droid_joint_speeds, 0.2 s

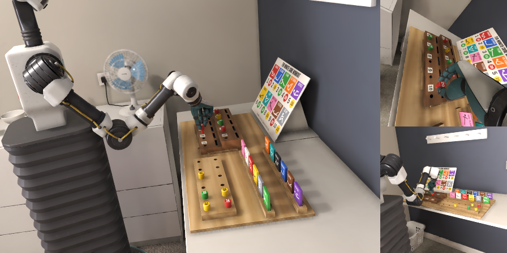R joints 30 -2 97 22 -98 -36, 546 -150 1022, 2 -2 -100, 71 70 0, 13, tips 15 31 124, 24 59 125, 7 60 125, -11 42 56, -22 42 51. Torso joints 457. Base. Camera 150 -1377 1574, 25 88 -39, 94 -32 -12

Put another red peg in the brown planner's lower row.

[0.05, -0.36, -0.39, -0.37, 0.31, -0.12, 1.00, 0.000, 0.000, 0.000, 0.000, 0.000, 0.000, 0.000, 0.000, 0.000, 0.000, 0.000, 0.000, 0.000, 0.000, 0.000, 0.000, 0.000, 0.000, 0.00]
